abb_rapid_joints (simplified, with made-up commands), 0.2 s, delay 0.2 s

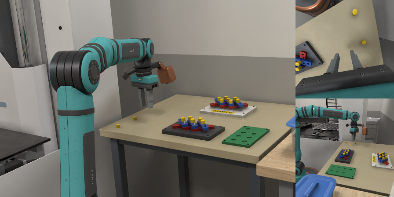R joints -30 4 93 -1 83 29, 619 316 79, 0 -1 -100, -2 100 -1, 34. Camera -495 -1001 549, 63 74 -25, 74 -66 -8
MoveAbsJ [-29.7,4.2,93.0,-0.5,82.6,28.9], v10, fine, tool0;
g_MoveTo 33.9;

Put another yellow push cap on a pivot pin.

MoveAbsJ [-35.5,7.9,92.3,0.0,79.7,38.4], v200, fine, tool0;
